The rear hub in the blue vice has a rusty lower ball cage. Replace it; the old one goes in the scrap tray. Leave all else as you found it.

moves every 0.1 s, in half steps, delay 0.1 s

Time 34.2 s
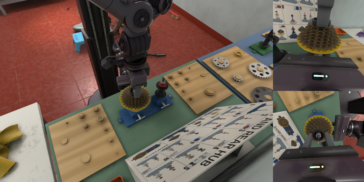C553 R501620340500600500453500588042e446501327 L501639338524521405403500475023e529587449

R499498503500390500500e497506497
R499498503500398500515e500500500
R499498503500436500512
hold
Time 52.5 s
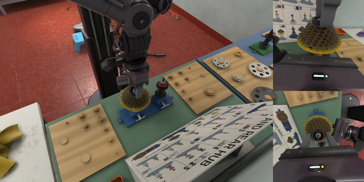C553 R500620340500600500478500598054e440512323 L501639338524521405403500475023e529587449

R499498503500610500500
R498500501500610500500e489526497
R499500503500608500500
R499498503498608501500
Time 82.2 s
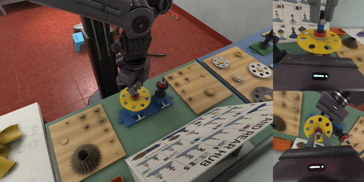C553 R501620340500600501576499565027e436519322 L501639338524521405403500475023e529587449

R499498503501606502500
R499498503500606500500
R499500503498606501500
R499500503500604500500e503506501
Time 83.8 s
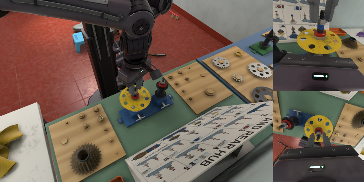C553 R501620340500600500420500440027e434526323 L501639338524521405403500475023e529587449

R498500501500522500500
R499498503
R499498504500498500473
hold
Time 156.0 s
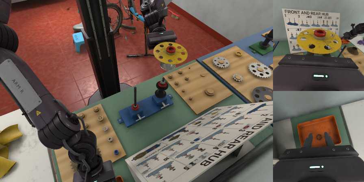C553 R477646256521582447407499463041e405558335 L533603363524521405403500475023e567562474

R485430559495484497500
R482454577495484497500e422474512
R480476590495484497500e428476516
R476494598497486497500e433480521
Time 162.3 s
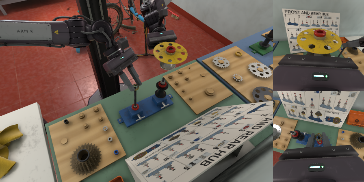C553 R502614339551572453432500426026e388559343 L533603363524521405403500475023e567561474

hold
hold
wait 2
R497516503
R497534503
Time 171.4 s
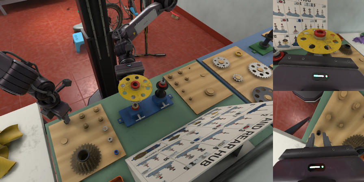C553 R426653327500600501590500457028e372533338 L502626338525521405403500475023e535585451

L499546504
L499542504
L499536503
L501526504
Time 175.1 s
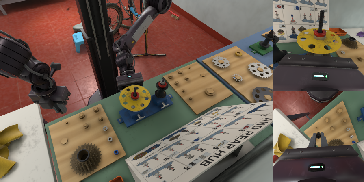C553 R431633328500600500600500503014e368526339 L501639338524521405403500475023e529587449

R532450509500462500500
R538454509500462500500
R541458510500464500500e532490475
R543460511500464500500e536492474
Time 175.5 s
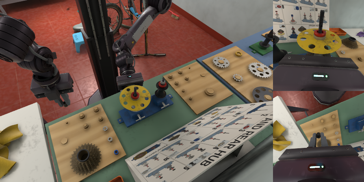C553 R439623329500600500595500531014e372524335 L501639338524521405403500475023e529587449

R545464511500462500500
R550468512500462500500
R552470513500464500500e551490469
R555472514501464502500e560478464
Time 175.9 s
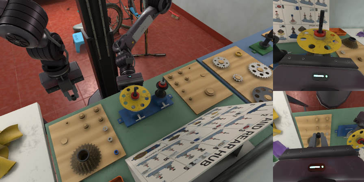C553 R449615331500600500583500556014e381523329 L501639338524521405403500475023e529587449

R559474513500464500500e565472467
R561478514500464500500e572464469
R563480514500462500500e575460472
R565482513500462500500e579466477
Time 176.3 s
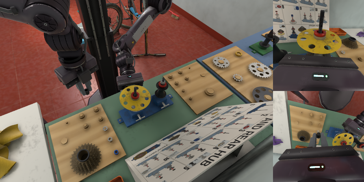C553 R462610333500600500564500577014e396515322 L501639338524521405403500475023e529587449

R567486514500464500500e574476483
R570488516499464498500e574488489
R572490517499464498500
R574492516500464500500
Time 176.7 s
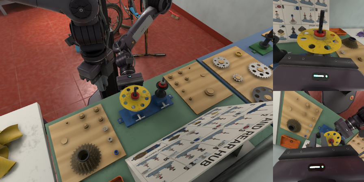C553 R477608336500600500539500592014e413512320 L501639338524521405403500475023e529587449

R576494516500462500500
R577498518499462498500
R572502517499464498500
R555510514500468500500
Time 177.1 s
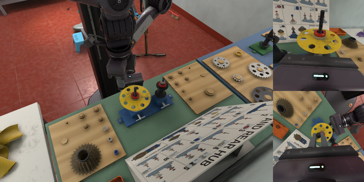C553 R494607339500600500511500599014e430512321 L501639338524521405403500475023e529587449

R537518509500474500500
R516514505499486498500
hold
R498498501
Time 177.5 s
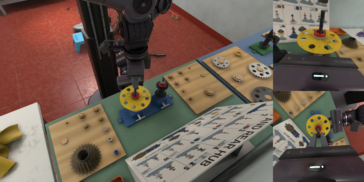C553 R501610340500600500496500600014e435513322 L502639338524521405403500475023e529587449

hold
hold
hold
R499504503
R497508503
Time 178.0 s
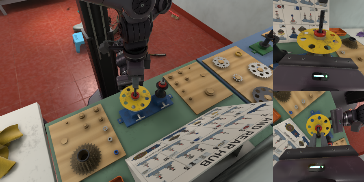C553 R501610340500600500496500600014e435513322 L502639338524521405403500475023e529587449

R497512503
R499510503
R499506503
hold
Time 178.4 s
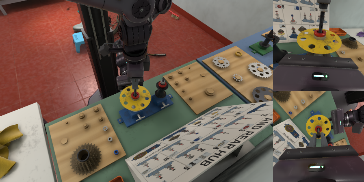C553 R501612340500600500496500600014e436514322 L502639338524521405403500475023e529587449

hold
hold
R499514503
R499528503 L500498500
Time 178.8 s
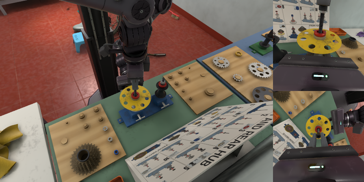C553 R500614340500600500496500600014e436515322 L502639338524521405403500475023e529587449

R499536503
R501536502
R501532502
R499526503
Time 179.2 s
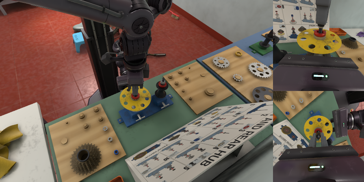C553 R501622340500600500496500600014e437519323 L502639338524521405403500475023e529587449

R499520503
R499514503
R499508503
hold
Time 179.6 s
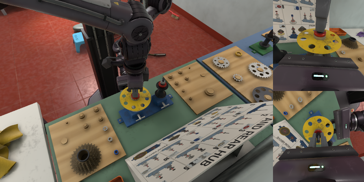C553 R501624340500600500496500600014e437521323 L502639338524521405403500475023e529587449

hold
R499508503500534500500e503508501
R499508503500564500500
R499506504500548500500
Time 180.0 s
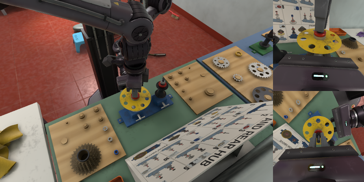C553 R501625340500600500520500598014e437522323 L502639338524521405403500475023e529587449

hold
hold
hold
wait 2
R499500503500542500500
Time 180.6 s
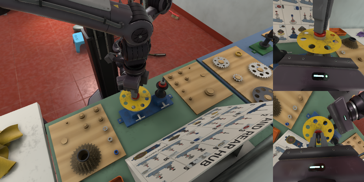C553 R501625340500600500527500596014e437523323 L502639338524521405403500475023e529587449

R499500503500586500500 L499498504
R499500503500602500500
R499500503500602500500
R499500503500602500500e497518503
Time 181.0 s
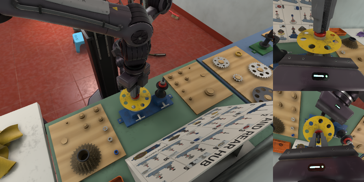C553 R501625340500600500577500564014e434529323 L502639338524521405403500475023e529587449

R499500503500602500500e503502501 L501498504
R499500503500602500500
R499500503500602500500e503502501
R499500503502602499500e500500500
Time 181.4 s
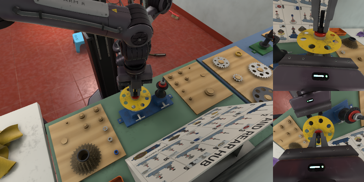C553 R501625340500600500600500492014e434530323 L502639338524521405403500475023e529587449

R499500503502602499500e502496499
R499500503500602500500
R497500503501602502500e503502501
R497500503500602500500e504498501
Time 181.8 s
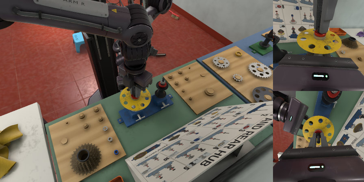C553 R501625340501600500565500424014e434530323 L502639338524521405403500475023e529587449

R497502503500600500500e506494500
R497500503503600501500
R497500503501602502500e501508502
R497500503500602500500e504498501
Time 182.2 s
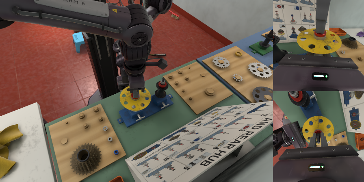C553 R501625340500600500494500400014e434530323 L502639338524521405403500475023e529587449

R497500503500602500500
R497500503500602500500
R497500503500594500514e495520504
R497500505502560499512
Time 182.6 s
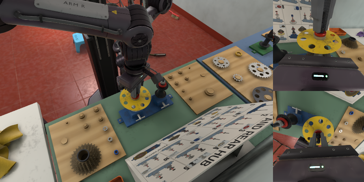C553 R501625340500600499426500432014e433533324 L502639338524521405403500475023e529587449

hold
hold
hold
hold
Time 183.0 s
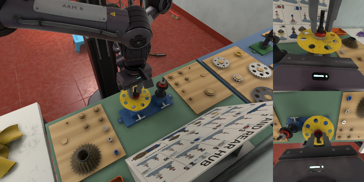C553 R500625340500600500416500446026e433533324 L502639338524521405403500475023e529587449

hold
hold
hold
R501500502498456501500
R501500502498414501500
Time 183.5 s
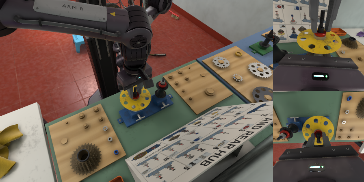C553 R501626340500600500424500435026e433533324 L502639338524521405403500475023e529587449

R501498502500400500500e511474496
R499498503500398500500
R499496503500396500500
R499498503500396500500e516472499
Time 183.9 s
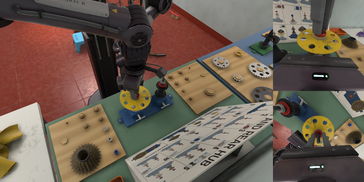C553 R501625340500600500491500400026e435527323 L502639338524521405403500475023e529587449

R499498503500398500500
R501498504500398500500
R499498503500396500500
R501498502500398500500e515466502
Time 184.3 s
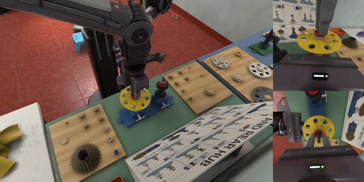C553 R501625340500600500564500423026e438521323 L502639338524521405403500475023e529587449

R501498502500398500500
R501498502498396501500
R499498503499396498500
R499498504500398500500e518468505
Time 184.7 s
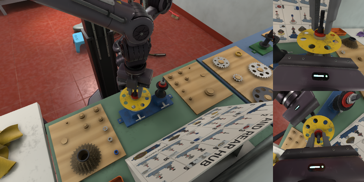C553 R501625340500600500600500491026e441514324 L502639338524521405403500475023e529587449

R499498503500398500500
R501498502500398500500
R501498502500398500500
R499498503500396500500e513482507
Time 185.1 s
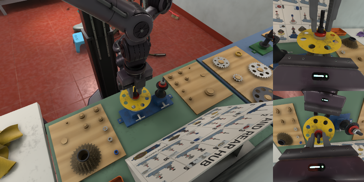C553 R501625340500600500577500564026e446508326 L502639338524521405403500475023e529587449

R499498503500396500500e508488504
R499498503500398500500e503496501
R499498503500398500500e497502499
R501498502500398500500e500500500
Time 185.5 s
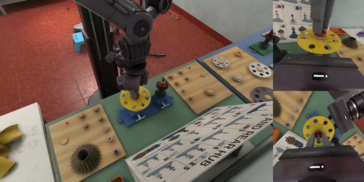C553 R500625340499600500509500600026e446506326 L502639338524521405403500475023e529587449

R501498502500398500500e500498500
R501498502500398500500e500502500 Le500496492
R499498503500398500500e499504498
R499498503500396500500e500500500
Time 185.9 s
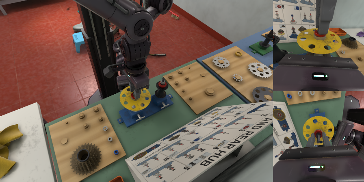C553 R501625340500600500437500577026e446506326 L502639338524521405403500475023e529586449

R499500504500396500500e500502500
R501498504500404500500e503500501
R501498502500442500500
R499500503500480500500
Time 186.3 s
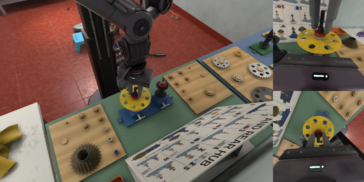C553 R500625340500600500403500524026e447506326 L502639338524521405403500475023e530587449

hold
R501498502500500500474
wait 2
R499498503
hold
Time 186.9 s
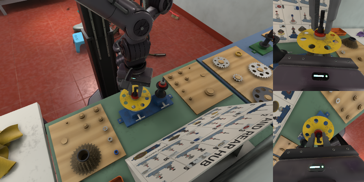C553 R501625340500600500402500522015e447506326 L502639338524521405403500475023e530587449

hold
hold
hold
R499498503500544500500
R499498503500588500500
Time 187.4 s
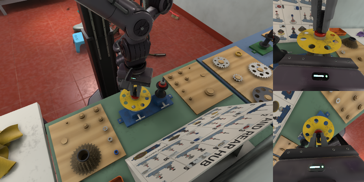C553 R501625340500600500406500534014e446507326 L502639338524521405403500475023e530587449

R499498503500604500500
R499498503500604500500
R497498503500602500500
R497498503500602500500
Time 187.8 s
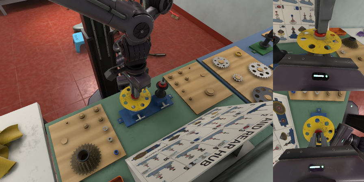C553 R501625340500600500458500591014e441514324 L502639338524521405403500475023e530587449

R497498503500604500500
R497498503500604500500
R497498503501602502500
R497498503501602502500e492524500
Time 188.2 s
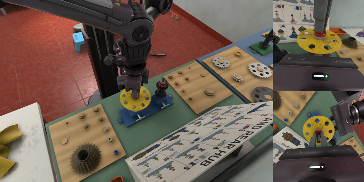C553 R501625340500600500534500594014e438521323 L502639338524521405403500475023e530587449

R497498505500602500500
R497498505500602500500
R497498505500604500500
R497498505500602500500
